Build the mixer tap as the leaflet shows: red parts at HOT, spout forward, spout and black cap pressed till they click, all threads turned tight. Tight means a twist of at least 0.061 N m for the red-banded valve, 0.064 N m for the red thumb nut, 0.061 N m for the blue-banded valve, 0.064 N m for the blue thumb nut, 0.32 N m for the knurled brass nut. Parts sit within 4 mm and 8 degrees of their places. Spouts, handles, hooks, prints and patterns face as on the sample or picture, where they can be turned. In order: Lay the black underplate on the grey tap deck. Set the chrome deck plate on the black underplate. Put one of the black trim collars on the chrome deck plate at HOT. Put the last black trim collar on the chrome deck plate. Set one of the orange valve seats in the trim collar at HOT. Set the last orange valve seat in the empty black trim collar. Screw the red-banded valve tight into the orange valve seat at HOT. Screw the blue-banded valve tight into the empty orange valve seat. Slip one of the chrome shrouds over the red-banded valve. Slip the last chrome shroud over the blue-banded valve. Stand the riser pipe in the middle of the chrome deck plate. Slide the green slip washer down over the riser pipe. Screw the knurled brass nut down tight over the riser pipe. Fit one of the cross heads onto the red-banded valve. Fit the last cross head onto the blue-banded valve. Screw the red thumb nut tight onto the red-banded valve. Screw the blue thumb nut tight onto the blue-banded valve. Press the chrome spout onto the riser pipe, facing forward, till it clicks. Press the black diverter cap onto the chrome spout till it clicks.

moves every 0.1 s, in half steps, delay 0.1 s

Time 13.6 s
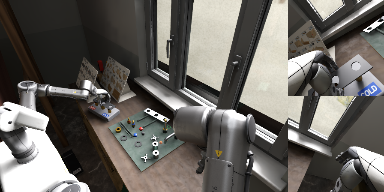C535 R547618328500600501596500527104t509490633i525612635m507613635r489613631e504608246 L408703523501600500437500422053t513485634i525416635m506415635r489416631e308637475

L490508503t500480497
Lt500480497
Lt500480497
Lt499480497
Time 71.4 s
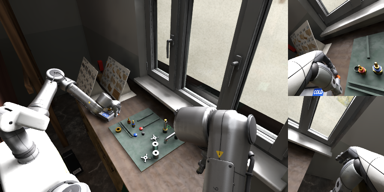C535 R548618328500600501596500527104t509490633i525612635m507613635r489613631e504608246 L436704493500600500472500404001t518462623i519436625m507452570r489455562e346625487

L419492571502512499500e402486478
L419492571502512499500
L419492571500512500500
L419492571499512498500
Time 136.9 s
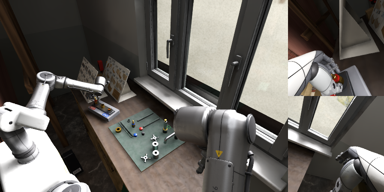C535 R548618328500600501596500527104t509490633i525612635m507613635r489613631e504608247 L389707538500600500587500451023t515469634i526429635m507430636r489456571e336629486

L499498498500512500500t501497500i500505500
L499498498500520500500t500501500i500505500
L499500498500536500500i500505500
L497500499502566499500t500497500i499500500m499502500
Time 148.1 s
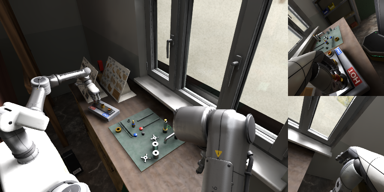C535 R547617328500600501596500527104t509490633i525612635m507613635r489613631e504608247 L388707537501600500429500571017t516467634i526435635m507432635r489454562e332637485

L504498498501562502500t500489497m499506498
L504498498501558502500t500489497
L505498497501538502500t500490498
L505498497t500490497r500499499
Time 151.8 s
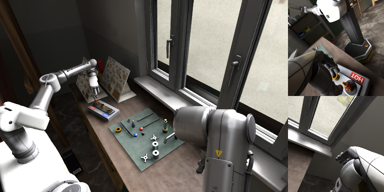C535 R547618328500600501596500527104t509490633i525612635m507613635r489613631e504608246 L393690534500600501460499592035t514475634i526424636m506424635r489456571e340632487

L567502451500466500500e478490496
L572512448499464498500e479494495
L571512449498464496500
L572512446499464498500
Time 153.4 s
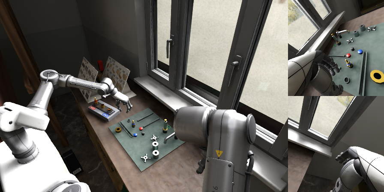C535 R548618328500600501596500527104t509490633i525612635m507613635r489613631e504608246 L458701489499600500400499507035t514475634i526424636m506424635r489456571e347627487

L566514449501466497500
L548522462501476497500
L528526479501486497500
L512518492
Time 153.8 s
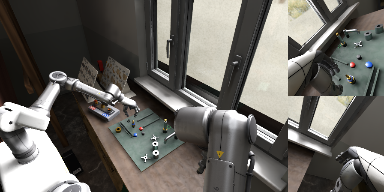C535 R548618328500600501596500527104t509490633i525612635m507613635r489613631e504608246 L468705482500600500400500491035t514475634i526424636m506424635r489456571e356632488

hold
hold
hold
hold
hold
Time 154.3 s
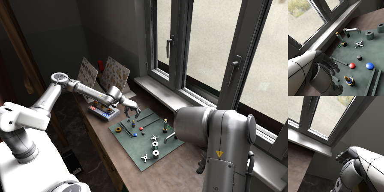C535 R548618328500600501596500527104t509490633i525612635m507613635r489613631e504608246 L468705482500600500400500491035t514475634i526424636m506424635r489456571e357633489

hold
L496500502
hold
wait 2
L498512487
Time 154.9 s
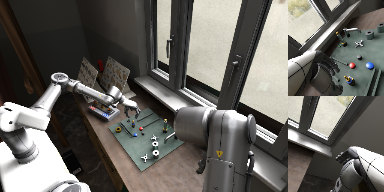C535 R548618328500600501596500527104t509490633i525612635m507613635r489613631e504608246 L468706483500600500400500491035t514475634i526424636m506424635r489456571e356634489

L500526478
L502534477500502500500
L500536482
L499534489
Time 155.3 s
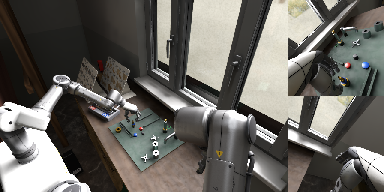C535 R548618328500600501596500527104t509490633i525612635m507613635r489613631e504608246 L468714478500600500400500492035t514475634i526424636m506424635r489456571e358639489

L497532495
L496530497
L497528499
L498516501
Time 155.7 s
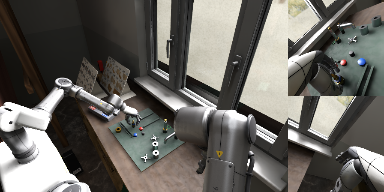C535 R548618328500600501596500527104t509490633i525612635m507613635r489613631e504608246 L468720478500600500400500492035t514475634i526424636m506424635r489456571e359644489

hold
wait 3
Lt500498500i500505499m501503500
Lt501496500i500506499m501504500
Li500505500m500504500
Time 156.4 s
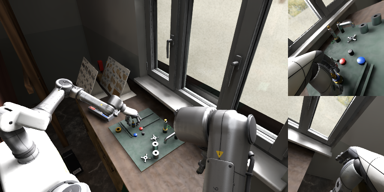C535 R548618328500600501596500527104t509490633i525612635m507613635r489613631e504608246 L468720478500600500400500492032t515474634i526426635m507425635r489456571e359645489

Li500504500m500505500
Lt500497500i500504500m500504500
Li500505500m500504500
Lt500497500i500504500m500505500
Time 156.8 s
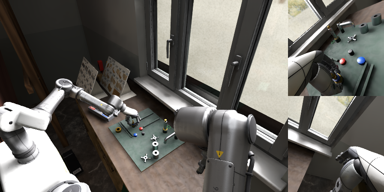C535 R548618328500600501596500527104t509490633i525612635m507613635r489613631e504608246 L468720478500600500400500492023t515470634i526432635m507431635r489456571e359645489

Lt500497500i500499500
Lt500499500i499502500m500501500
Lt500494499i499505499m500502499r500500498
Lt501491498i499507498m500504498r500500497
Lt501491498r500500497
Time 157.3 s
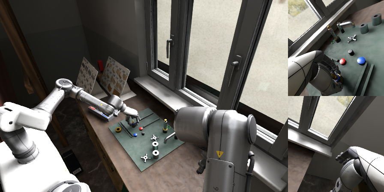C535 R548618328500600501596500527104t509490633i525612635m507613635r489613631e504608246 L468720478500600500400500492020t515469634i526433636m507432636r489456570e359645489

Lt501490498i499507498m499506498r500500497
Lt501490497m499505498r500500497
Lt500491497r500500497
Lt500491497r500499497
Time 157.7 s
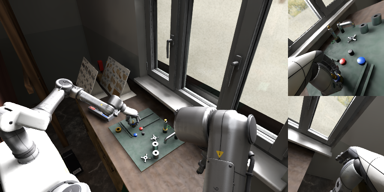C535 R548618328500600501596500527104t509490633i525612635m507613635r489613631e504608246 L468720478500600500400500492019t516468634i526433636m506433635r489456566e359645489

Lt500491498r500499497
L497492499t500491498r500499497
L497482499t500491498r500499497
L489474505500498500500t500490498
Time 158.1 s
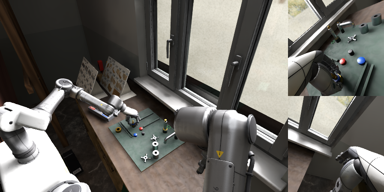C535 R548618328500600501596500527104t509490633i525612635m507613635r489613631e504608246 L468719478500600500400500492019t515468634i526433636m506433635r489455562e358644489

L472472516500492500500t500490498r500499498
L453472530500484500500t500490498r500499499e461476497
L436474546500476500500t500489497i499507498e440472496
L424474554500472500500t500487497i499508498m500505499
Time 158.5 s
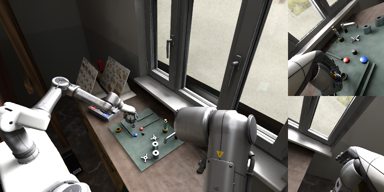C535 R548618328500600501596500527104t509490633i525612635m507613635r489613631e504608246 L459713484500600501402500481019t515469634i526434636m506434635r489454560e349639488

L420474555500472500500t500486496m500506498
L420474555500472500500t500486496
L421472557500472500500t500486496i498509497
L420474555500472500500t500487496
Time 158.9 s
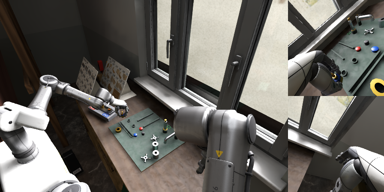C535 R548618328500600501596500527104t509490633i525612635m507613635r489613631e504608246 L442708497501600500408501460017t516468634i527433636m506435635r489454560e332634485

L420472555500472500500t500487496
L424474554501472502500t500487496
L428476552501472502500t500487496m500504498
L442486540500478500500t500486496
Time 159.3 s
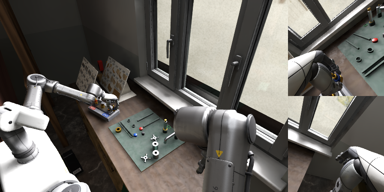C535 R548618328500600501596500527104t509490633i525612635m507613635r489613631e504608246 L426702509500600501419501441017t516468634i526434636m506435635r489454560e319629480

L462502526500486500500t500486496
L480510514t500486496
L493506504501498502500t500487496
L497500499t500487496
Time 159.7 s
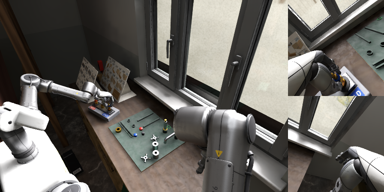C535 R548618328500600501596500527104t509490633i525612635m507613635r489613631e504608246 L420704513500600501423500436017t516468634i526434636m506435635r489454560e316628478

Lt500487496e503494501
L499498498t500486496
Lt500486496
Lt500487497
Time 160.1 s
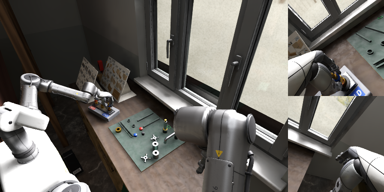C535 R548618328500600501596500527104t509490633i525612635m507613635r489613631e504608246 L420704513500600501423500436017t516468634i526434636m506435635r489454560e317627479

Lt500487497
Lt500486496
L500496496t500486496
Lt499486496i498509497
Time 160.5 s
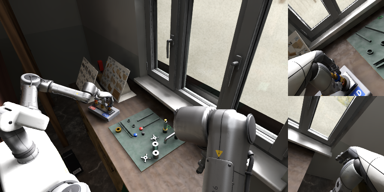C535 R548618328500600501596500527104t509490633i525612635m507613635r489613631e504608246 L420704513500600501423500436017t516468634i526434636m506435635r489454560e317627479

Lt499486496
Lt499486496
Lt499486496
Lt499486496
L498502501497500499500t499486496
L496506502495500498500t499486496
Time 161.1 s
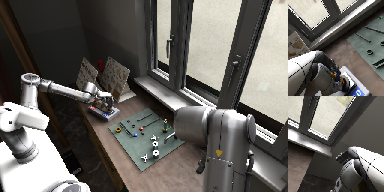C535 R548618328500600501596500527104t509490633i525612635m507613635r489613631e504608246 L421704512500600501423500436017t516468634i526434636m506435635r489454560e317627479

L495510503t499486496
L496508502t499486496m500503499
L497508499t499486496
Lt499486496
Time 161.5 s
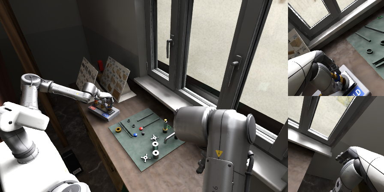C535 R548618328500600501596500527104t509490633i525612635m507613635r489613631e504608246 L420706513500600498423499436017t516468634i526434636m506435635r489454560e317628479

L499502498t499486496
Lt499486496
Lt499486496i498509497
Lt499486496
Lt499486496
L499500498500504500500t499487496
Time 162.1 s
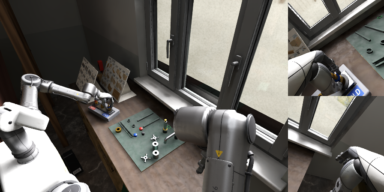C535 R548618328500600501596500527104t509490633i525612635m507613635r489613631e504608246 L420706513501600498423499436017t516468634i526434636m506435635r489454560e317628479

L499498498502516499500t499488496
L499498498503532501500t498488497m501502500
L498498496503548501500t498488497i498508498e509478500
L498498496501560502500t498488497m500501500
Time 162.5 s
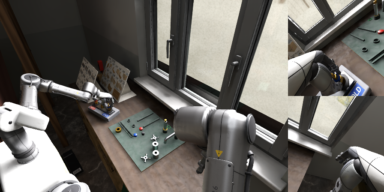C535 R548617328500600501596500527104t509490633i525612635m507613635r489613631e504608246 L420706513500600500408500461018t516468634i526434636m507434635r489454560e317626478

L499498498500566500500t498489497m500502499
L499500498500566500500t498489497
L501500497500566500500t498489497
L500498496498568501500t498489497
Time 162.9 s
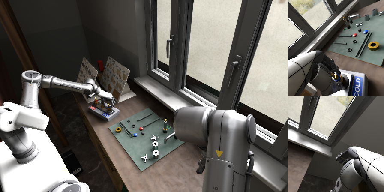C535 R548618328500600501596500527104t509490633i525612635m507613635r489613631e504607246 L420706513500600501400500509018t515468634i525434636m507435635r489454560e322624480

L500498496498580501500t498489497i499508497e552524523
L499498494500596500500t498489497
L499498494500606500500t498489497
L499498494499608503500t498489497m500501500e596540526
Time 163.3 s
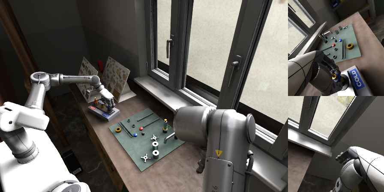C535 R548618328500600500596500527104t509490633i525612635m507613635r489613631e504608246 L420706513501600501431500573018t515469634i526434635m507435635r489454560e334631485

L498498492499606503500t498489497
L496498493499608503500t498488497
L496498496499608503500t498488497i499506498e603522509
L496498496502604504500t498488497
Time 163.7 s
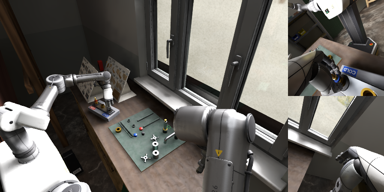C535 R548618328500600500596500527104t509490633i525612635m507613635r489613631e504608246 L420706512502600499495501600018t515469634i526435635m507435635r489454560e354637489

L496498496502570504500t498487496
L498498496502528504500t498488497
L496498497t499488497m499503498
Lt499487497
